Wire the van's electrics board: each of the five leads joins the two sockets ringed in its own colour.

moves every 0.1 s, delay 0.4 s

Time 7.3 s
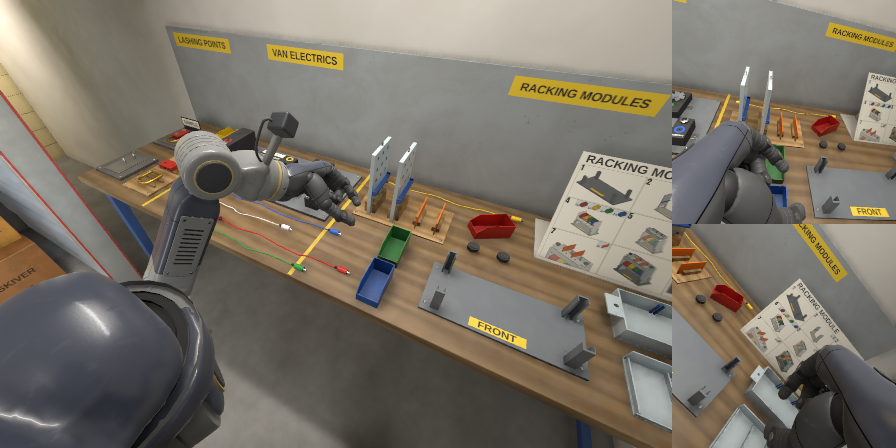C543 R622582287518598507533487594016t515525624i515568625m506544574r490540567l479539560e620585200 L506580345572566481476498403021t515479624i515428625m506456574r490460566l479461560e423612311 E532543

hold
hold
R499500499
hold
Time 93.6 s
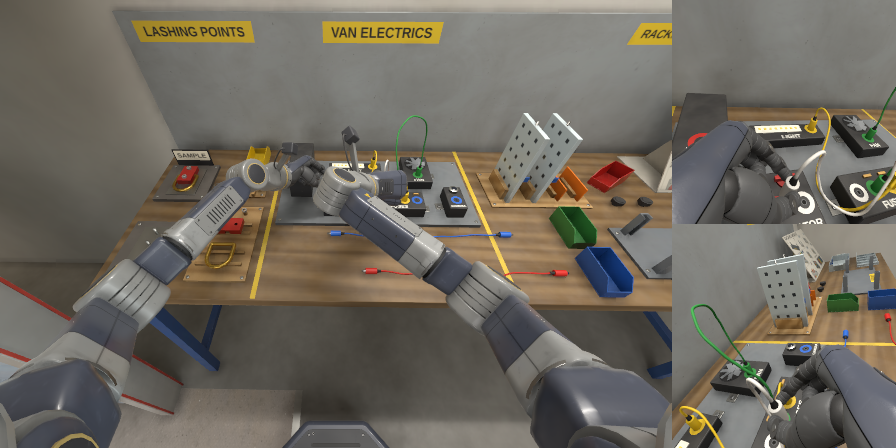C549 R530616386504564577600496499004t515533624i516560625m506544564r490543557l478541552e558606301 L495627397577564502499504400004t515467624i516440625m507456564r490458557l478459551e419602300 E500549

L472475493e483492494
L469478493e484494493
L465483493e485496492
L463485494e486497491
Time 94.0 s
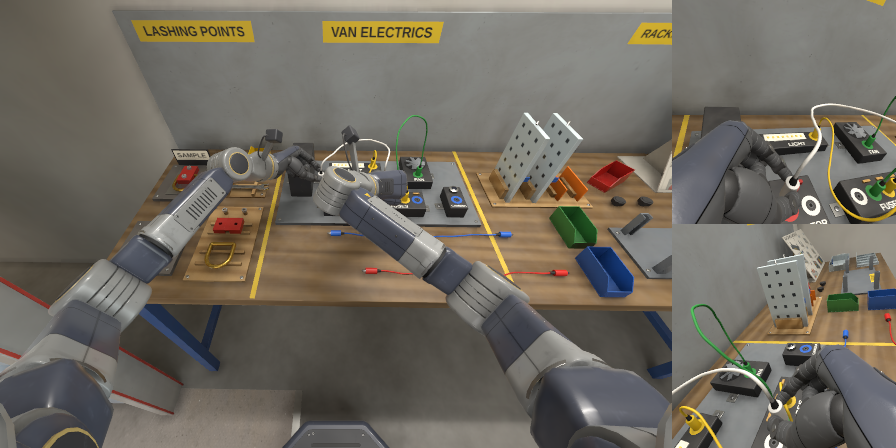C549 R529616386504564577600496499004t515533624i516560625m506544564r490543557l478541552e559606302 L486616395577564502499505400004t515467624i516440625m507456564r490458557l478459551e411598298 E500549

L465487495e488496492
L471490495e490496494
L479493496
L487496497
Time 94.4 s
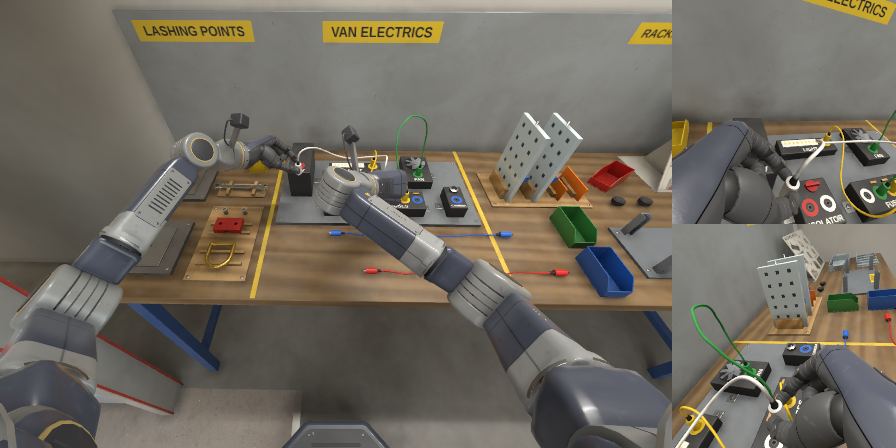C549 R530616386504564577600496499004t515533624i516560625m506544564r490543557l478541552e559606302 L473609393577564502499505400004t515467624i516440625m507456564r490458557l478459551e405597295 E500549

L495497498
hold
hold
hold
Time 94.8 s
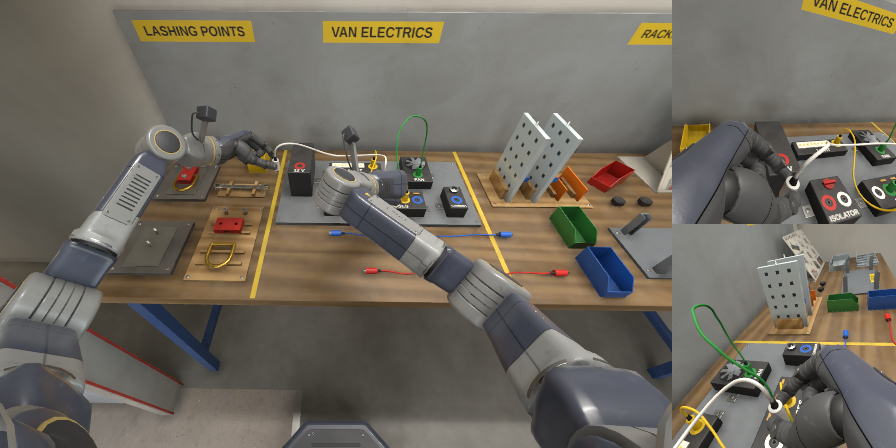C549 R530616386504564577600496499004t515533624i516560625m506544564r490543557l478541552e559606302 L461606391577564502499505400004t515467624i516440625m507456564r490458557l478459551e401595291 E500549

hold
hold
L501500499
hold
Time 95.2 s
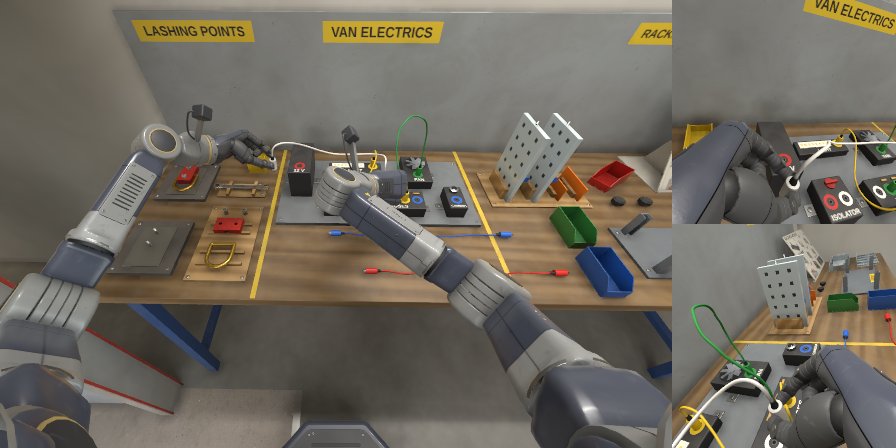C549 R530616386504564577600496499004t515533624i516560625m506544564r490543557l478541552e559606302 L460605391577564502499505400004t515467624i516440625m507456564r490458557l478459551e400595291 E500549

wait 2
R501501502i500494499
R502502506501500500500
R502505510503500499500
R502509513504500499500t500507499i501493498
R502515512503500499500
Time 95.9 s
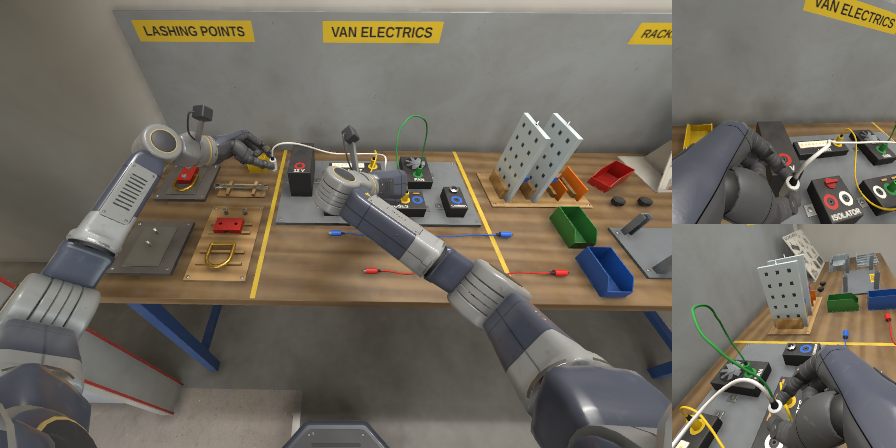C549 R530616386504564577600496499004t515533624i516560625m506544564r490543557l478541552e559606302 L460606391577564502499505400004t515467624i516440625m507456564r490458557l478459551e400595291 E500549

R502519510
R502521506501500500500
R501522503501500500500
R501521501
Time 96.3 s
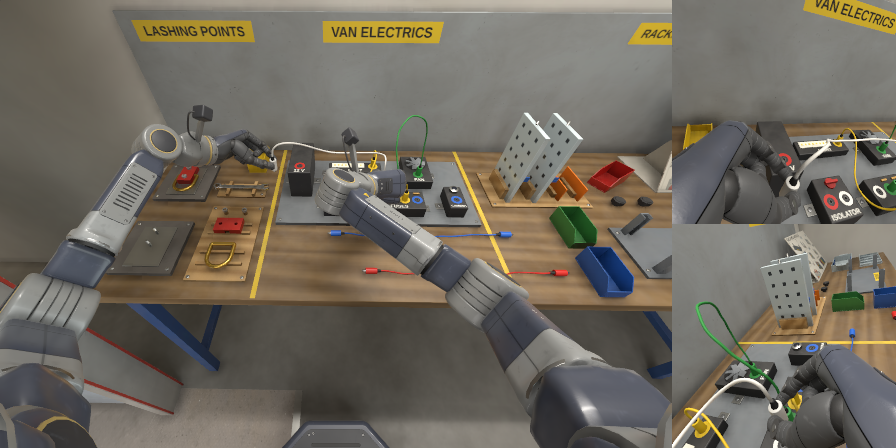C549 R530619391504561579600495499004t515533624i516560625m506544564r490543557l478541552e558605302 L460606391577564502499505400004t515467624i516440625m507456564r490458557l478459551e400595291 E500549

R501518500t501508498i501492498
R501514499
R501510499
R501507499e500498501
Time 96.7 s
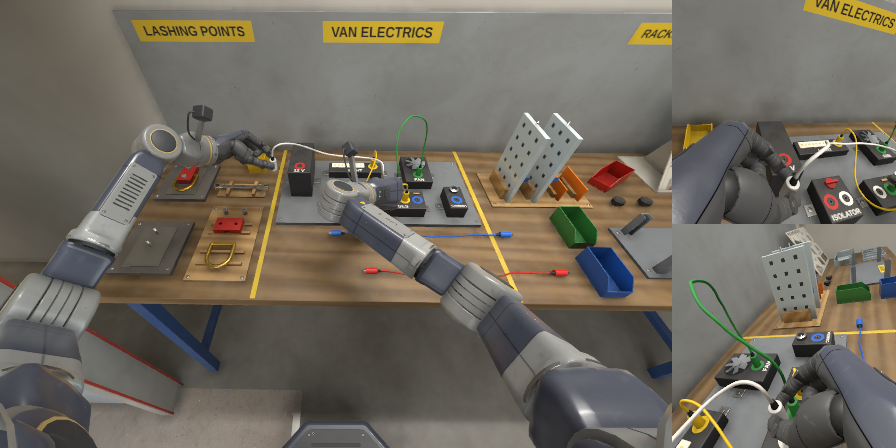C549 R531629395505560580600494498004t514533624i516560625m506544564r490543557l478541552e556608301 L460606391577564502499505400004t515467624i516440625m507456564r490458557l478459551e400595291 E500549

R501505499
R501504499t501509497i502490497
R501504499t501511497i502488497m500501499r500500499
Rt500512496i502487496l500501499
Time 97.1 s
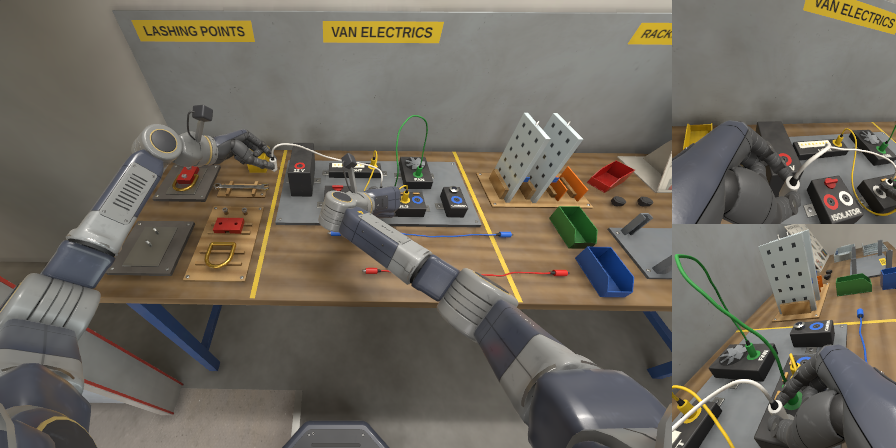C549 R531635395505560580600494498003t515534624i516560626m506544564r490543557l478541552e555609300 L460606391577564502499505400004t515467624i516440625m507456564r490458557l478459551e400595291 E500549

R501503499t500514496i502485495
Rt500516495i502483494r500501499
Rt501518494i503482493
Rt501519493i504480492
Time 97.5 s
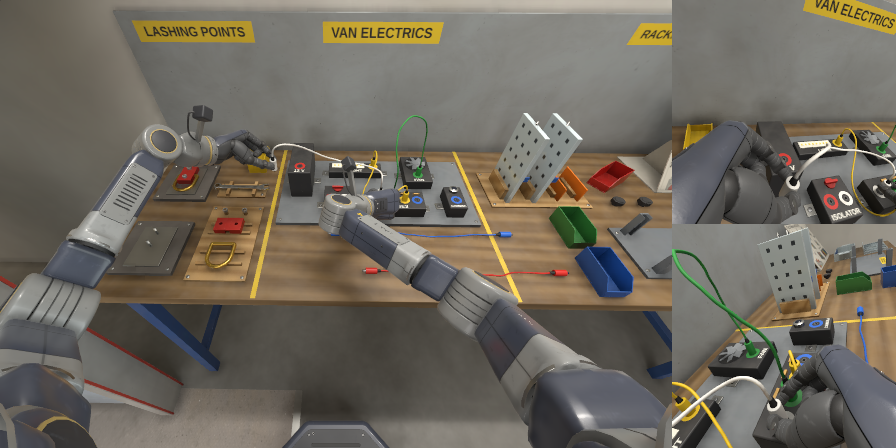C549 R531636395505559581600494498003t516534624i516560626m506545564r490543557l478541552e555609300 L460606392577564502499505400004t515467624i516440625m507456564r490458557l478459551e400595291 E500549

R501505499500500499500t501520493i504479492
R500508499500500498500
R501509498500500497500
R501510498500500497500
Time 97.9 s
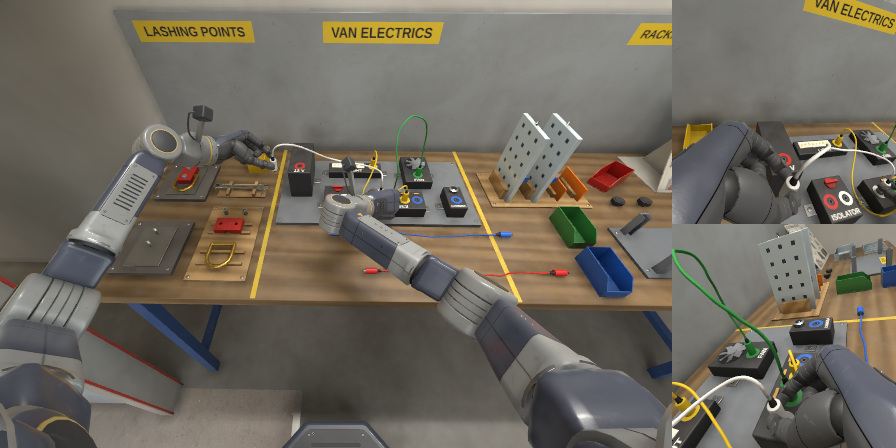C549 R531636395505559581600494498003t516535624i516559626m507545563r490543556l478542551e555609300 L460606392577564502499505400004t515467624i516440625m507456564r490458557l478459551e400595291 E500549

R502510499
L502500500
hold
hold
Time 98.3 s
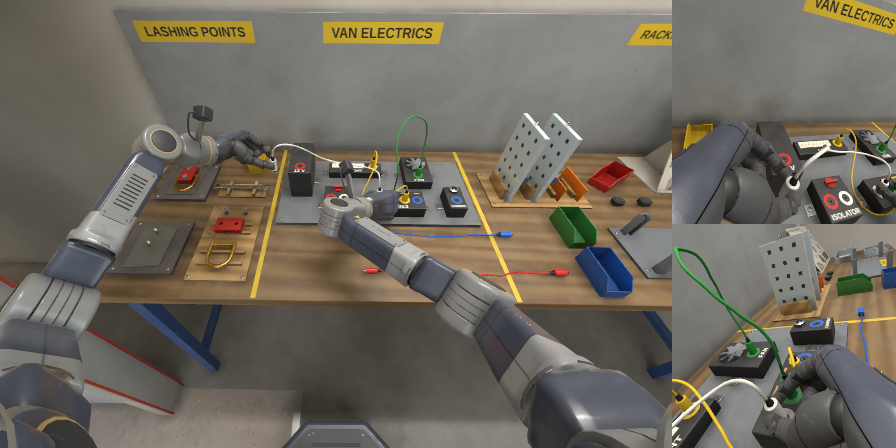C549 R530637395507558581600490499003t518535624i520559626m507545563r490543556l478542551e554609300 L460606392577564502499505400004t515467624i516440625m507456564r490458557l478459551e401595292 E500549

R502508499
hold
Rt499523491i500475489
R503510499499500501500t500526489i501473487
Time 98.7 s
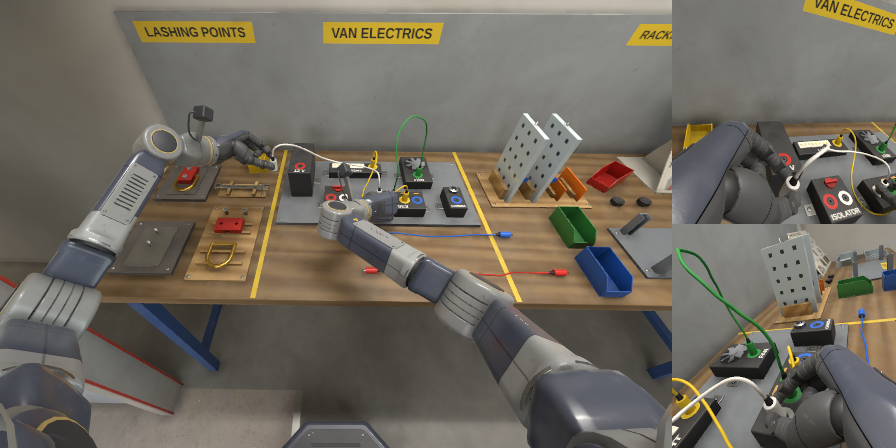C549 R530638396507557582599490499002t518535624i520559626m507545563r490543556l478542551e554609301 L461606392577564502499505400004t515467624i516440625m507456564r490458557l478459551e401595292 E500549

R503513498501500502500i502472487
R502513498502500503500
R501512498502500503500
hold
R501510499499500502500
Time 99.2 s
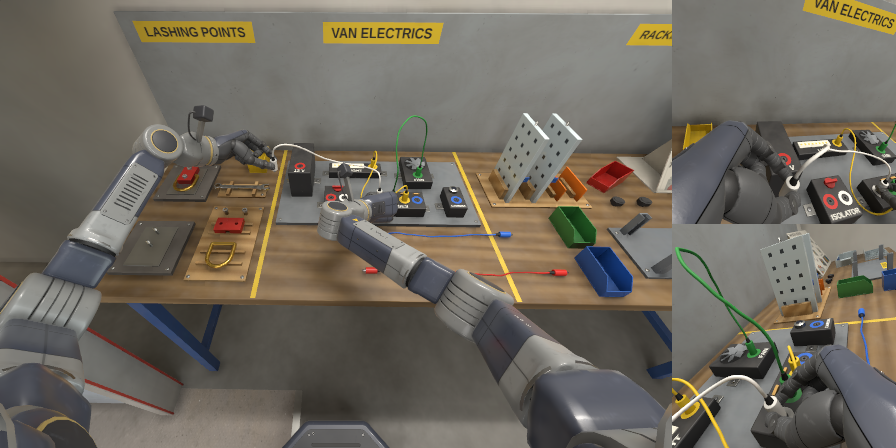C549 R530639395507556582600490499001t519536624i516559626m507545563r490543556l478542551e555610300 L461606392577564502499505400004t515467624i516440625m507456564r490458557l478459551e401595292 E500549

hold
hold
hold
L506502501i500505499
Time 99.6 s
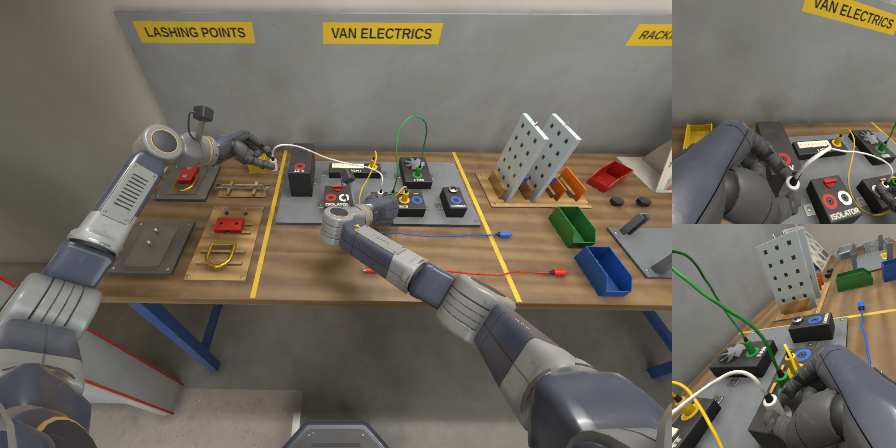C549 R530639395505553585600493498001t521536624i516559626m507545563r490543556l478542551e555611299 L460606392577564502499505400004t515467624i516440625m507456564r490458557l478459551e401596292 E500549

L512504502500500499500
L521508504
L528511506i501507498
L536515507500500499500
L540517508e518503512
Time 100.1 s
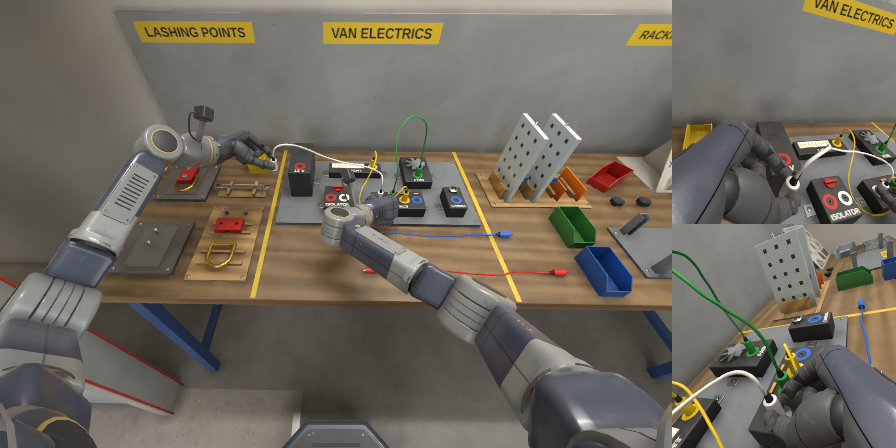C549 R531639395505553585600493498001t521536624i516559626m507545563r490543556l478542551e555611299 L462606392577564502499505400004t515466624i516440625m507456564r490458557l478459551e402596293 E500549

L541518508501500499500e519503512
L538518507501500499500e521505511
L533521506501500498500t500493498i501508498e521508508
L527522505501500498500i501507498
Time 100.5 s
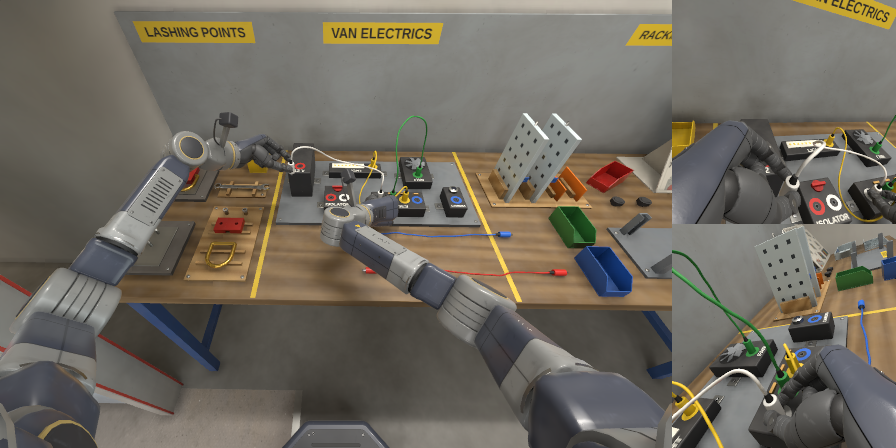C549 R531639395505553585600493498001t521536624i516559626m507545563r490543556l478542551e555611299 L473610394578563502499505400003t515466624i516440625m507456564r490458557l478459551e406598295 E500549

L519522502501500498500
L512520501
L506515501500500499500
L504509501500500499500
